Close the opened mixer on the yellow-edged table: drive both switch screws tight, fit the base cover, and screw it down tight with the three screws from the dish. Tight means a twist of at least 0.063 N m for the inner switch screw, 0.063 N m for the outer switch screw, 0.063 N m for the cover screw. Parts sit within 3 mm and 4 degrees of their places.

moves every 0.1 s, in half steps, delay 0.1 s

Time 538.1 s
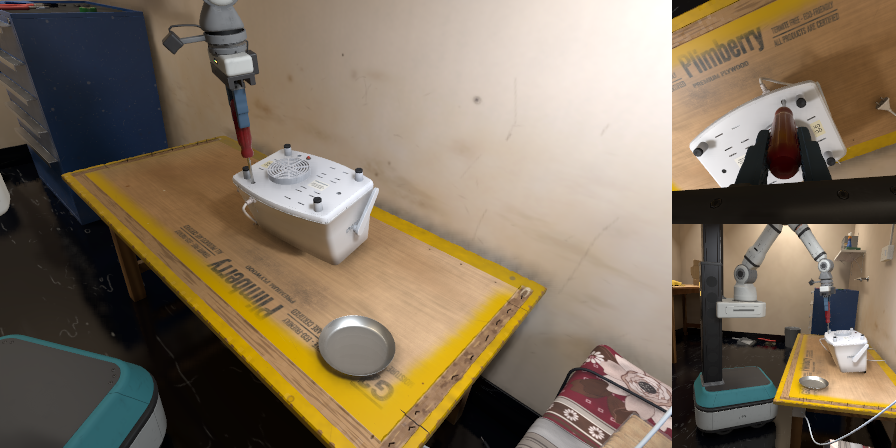C531 R454563437507599510441496581025e394437397

R500498500490384488500
R500500500490384488500
R500500500491384486500
R500498500491384486500
R500498500488384486500
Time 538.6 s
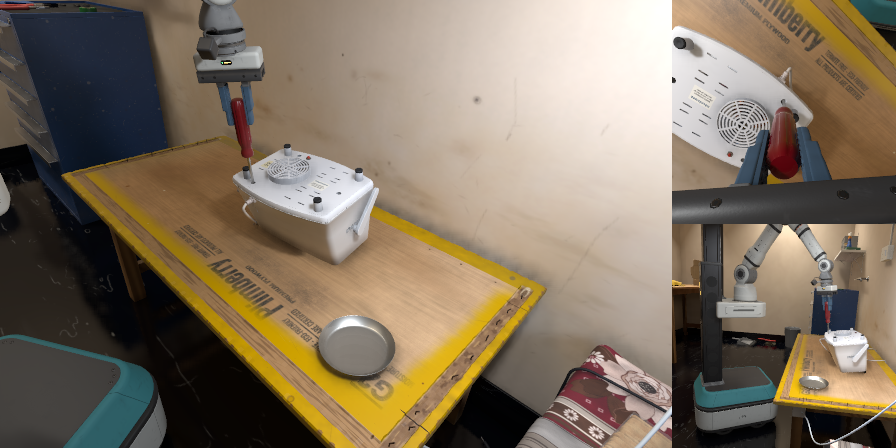C531 R454563437508599510401509487025e394437397

R500500500488384486500
R500500500490386488500
R500500500490386488500
R499500499490384488500
R499500499490388488500
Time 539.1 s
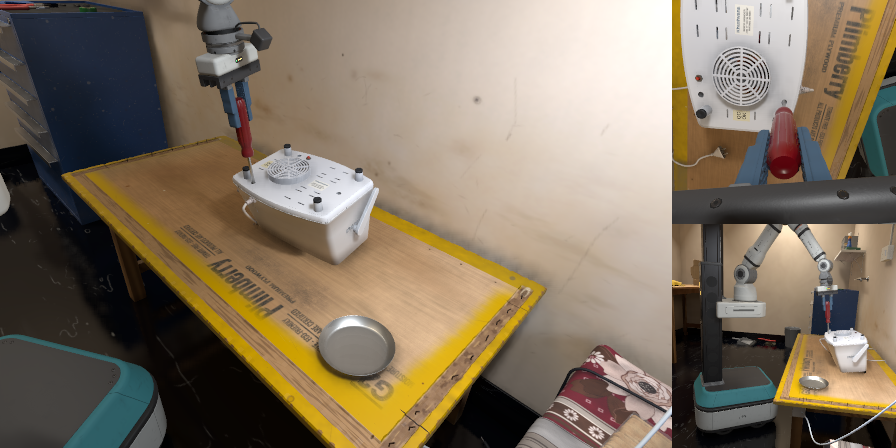C531 R454563437510599510465513407025e393437397

R501498499493414490500
R500500500497444494500
R501504501497472497500
R501508501
hold
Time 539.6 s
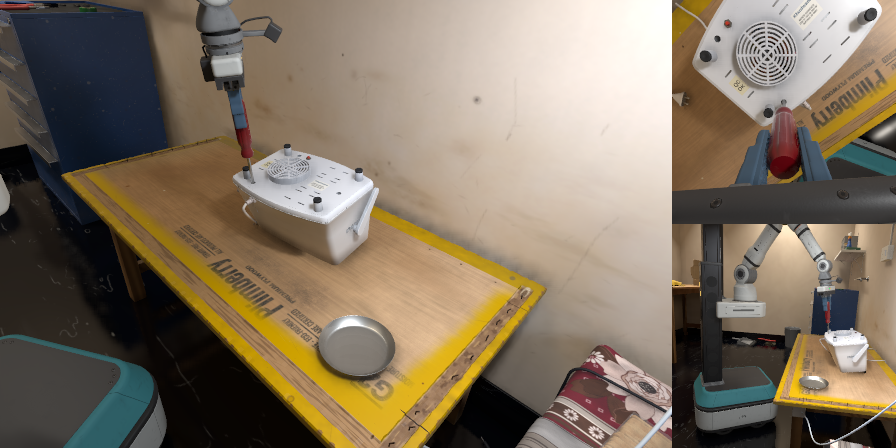C531 R454563437510599510522508403025e393437397

hold
R500508500504550504500
R500508500510598510500
R501508499512618511500
R500508500510620512500
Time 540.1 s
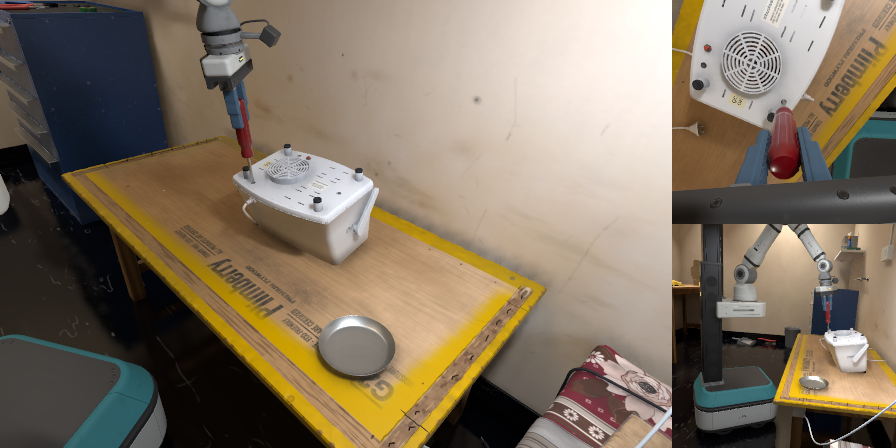C531 R454563437510599510478512403025e393437397

R501508501510622512500
R500508500512622514500
R501508499512622514500
R501508501512622514500
R501508501510622512500
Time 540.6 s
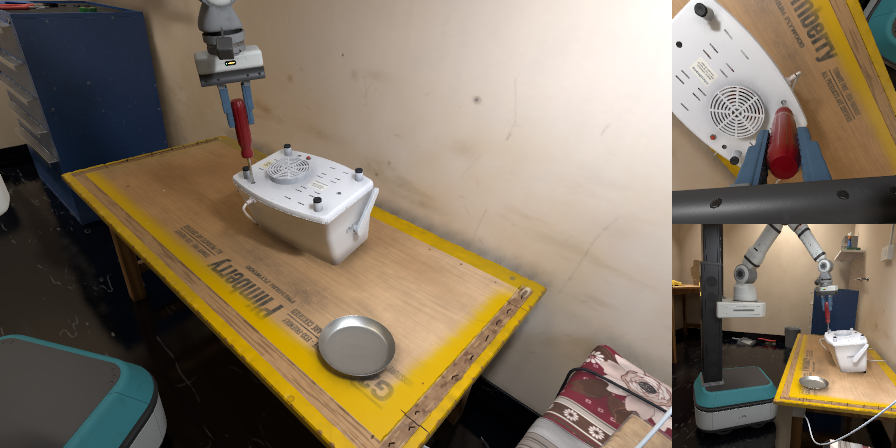C531 R454563436508599510403510477025e394437397

R501508501510622512500
R500508500512622514500
R500508500512622514500
R500508503510622512500
R500508503510622512500
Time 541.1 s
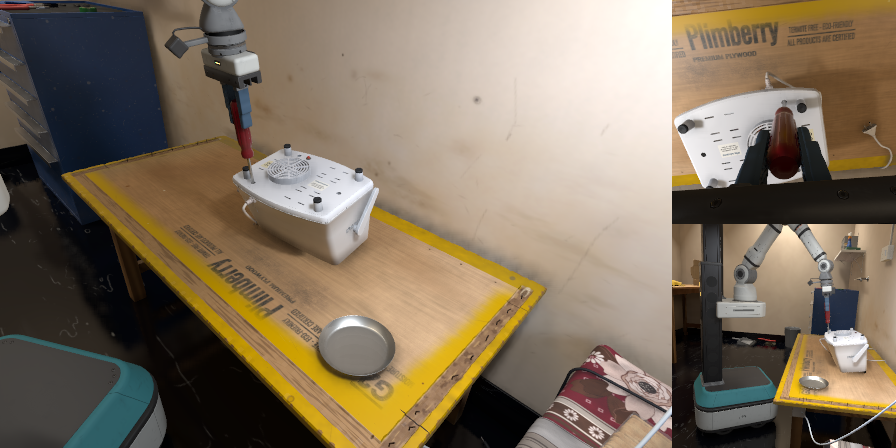C531 R454564436507599510436497577025e394438397

R501508501512622514500
R501508501513622512500
R501506501510622512500
R500506503510622512500
R501508501512622511500
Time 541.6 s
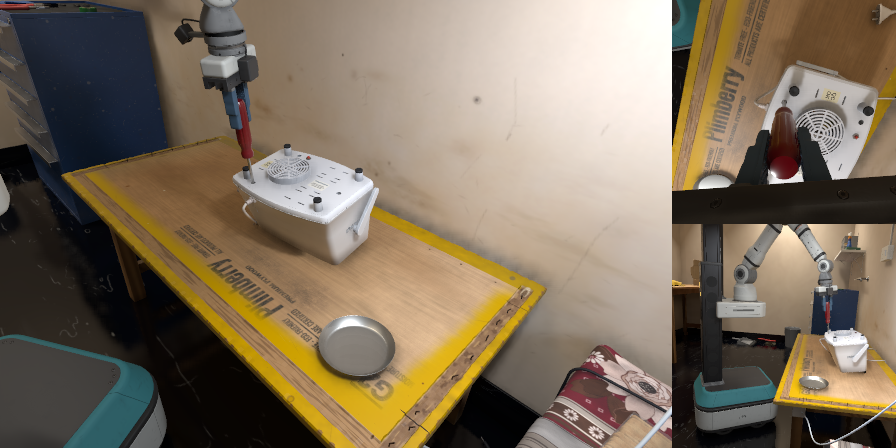C531 R454564437507599512540487591025e394438397

R500508500512622511500
R501506501510622512500
R501506501510622512500
R501506501510622512500
R500508500512622511500
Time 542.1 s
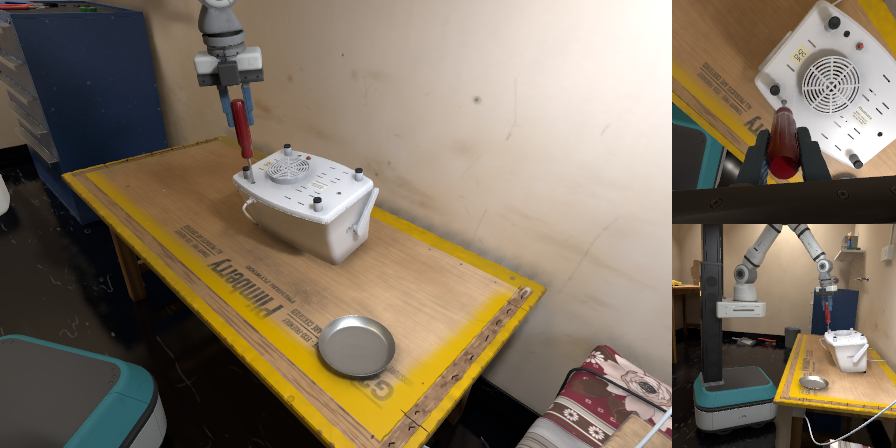C531 R454564437508599512599491504025e394437397

R500508500512622511500
R501506501509614511500
R501502501506572508500
R500498500501520501500
R499498499497460494500
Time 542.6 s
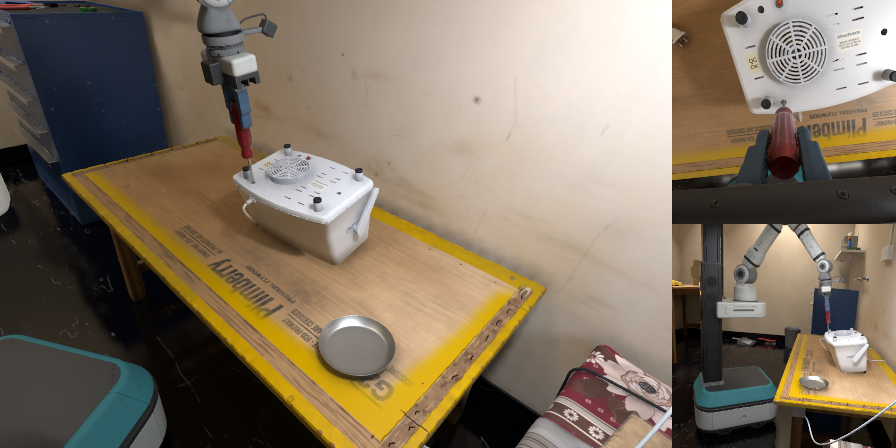C531 R454564437509599512569502428025e394437397

R500498500493412490500
R500498500490390488500
R500498500490384488500
R500498500490384488500
R500500500490384488500
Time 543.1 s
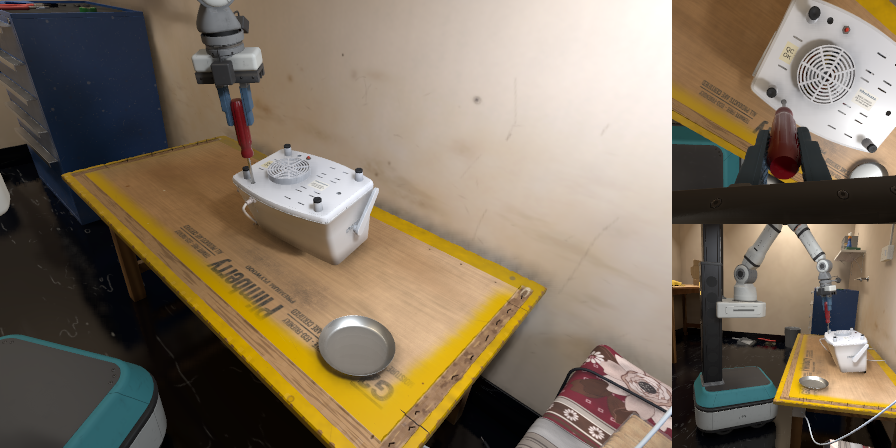C531 R454563437509599512599490504025e393437397

R500500500490384488500
R500500500490384488500
R500500500490386488500
R500500500490386488500
R500498500490384488500
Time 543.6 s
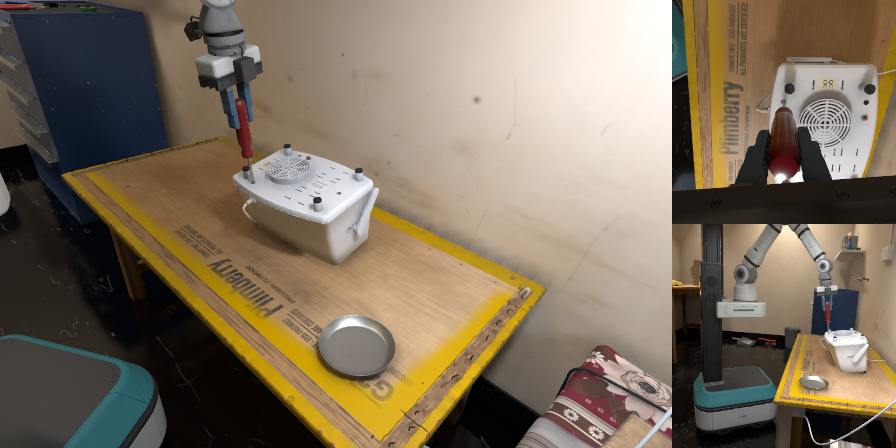C531 R454563437507599512543486589025e394437397

R500498500490384488500
R500498500490384488500
R500500500490384488500
R500500500490384488500
R500500500490384488500
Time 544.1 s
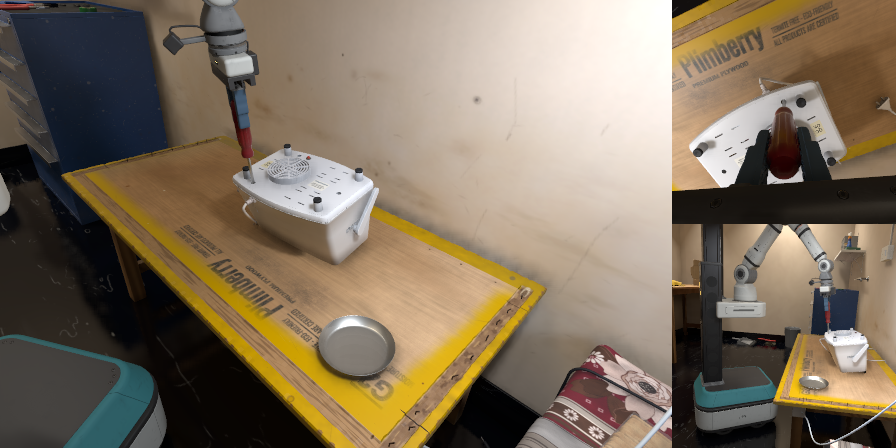C531 R454563437507599510441495581025e394437397

R500498500490384488500
R500498500490386488500
R500498500491386486500
R499500499491384486500
R500500497488384486500
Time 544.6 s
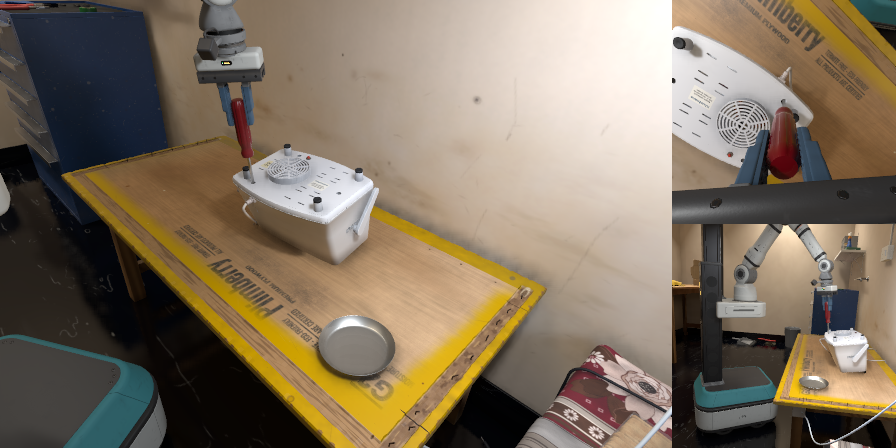C531 R454563437508599510401509488025e394437397

R500500500488384486500
R500500500490384488500
R500498500490384488500
R500498500490384488500
R500500500490390488500
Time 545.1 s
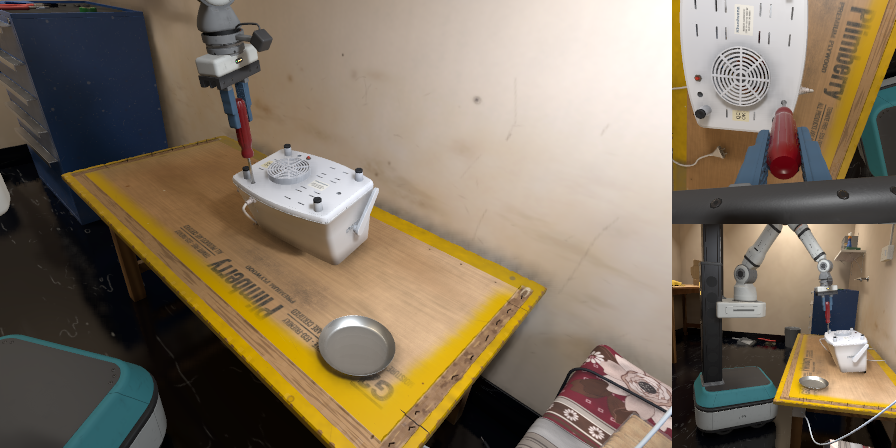C531 R454563437510599510465513407025e393437397

R500500500493414490500
R500500500497444494500
R500504500497472497500
R500508500
hold
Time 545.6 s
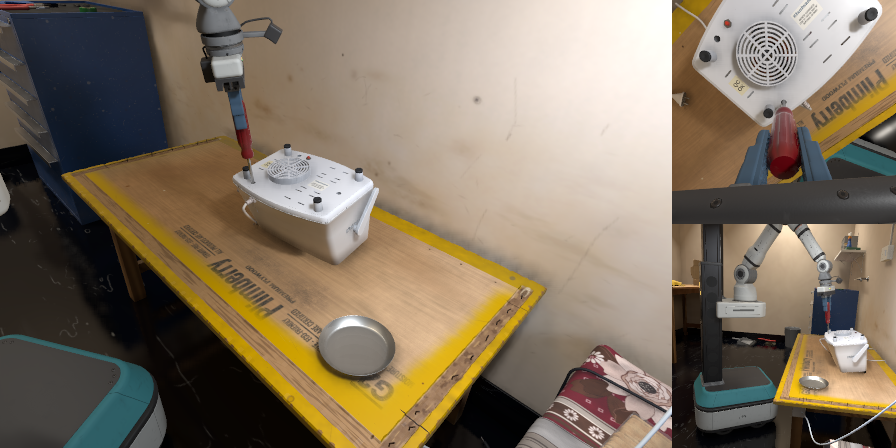C531 R454564437510599511522508403025e393437397

hold
R503508500506548505500
R501508501509598511500
R501508501510620512500
R500508500510622512500
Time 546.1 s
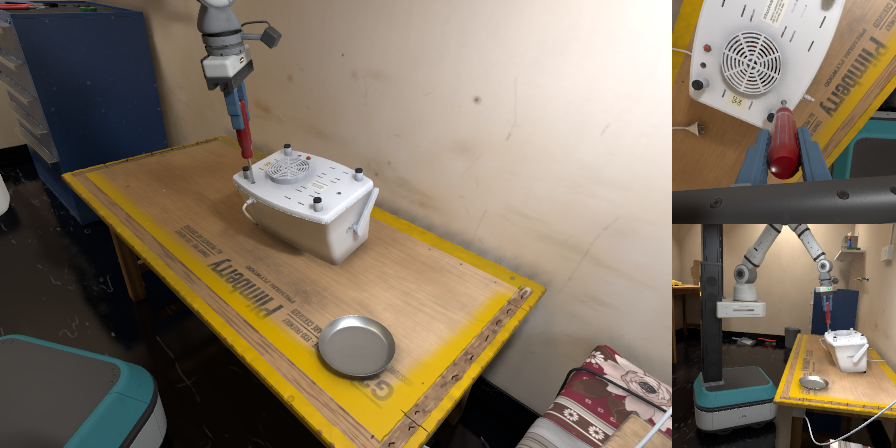C531 R454564437510599510478512403025e394437397

R500508500510622512500
R500508500510622512500
R500508500510622512500
R500508500512622514500
R501508501512622514500
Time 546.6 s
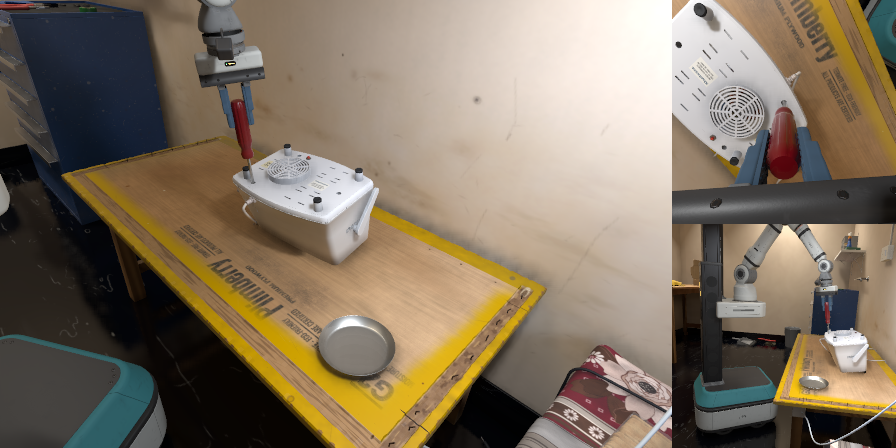C531 R454564437509599509403511478025e394437398

R501508501512622514500
R501508501512620514500
R501508501510620512500
R500508503510622512500
R499508501510622512500
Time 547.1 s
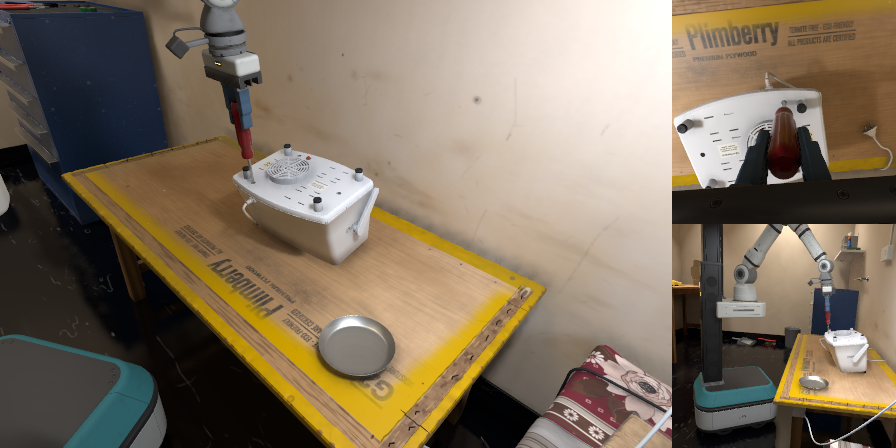C531 R454564437507599510435497576025e394438398

R500508500513622512500
R501508501512618511500
R501508501507590510500
R501508501506560505500
R500508500504546504500
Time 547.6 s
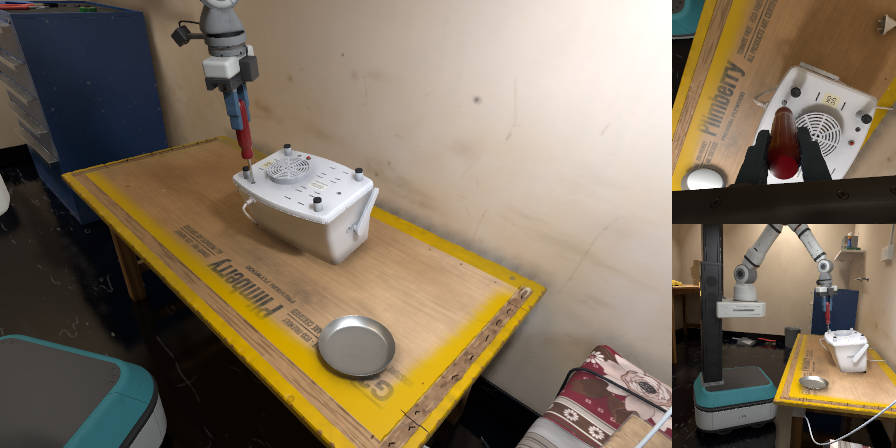C531 R454564437507599511524487596025e394438397

R501508501504542504500
R501508501504542504500
R501508501504542504500
R500508503504542504500
R500508503503542503500
